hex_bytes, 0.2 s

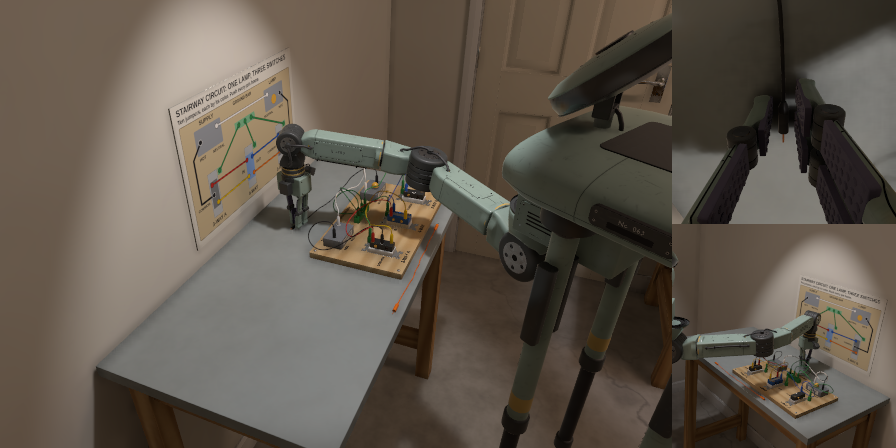R -132 797 1286, 0 100 0, 81 0 -59, 17. Base. Camera 823, -1 54 84, 100 2 0

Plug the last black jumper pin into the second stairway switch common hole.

7FC800852800800800DBF800800800
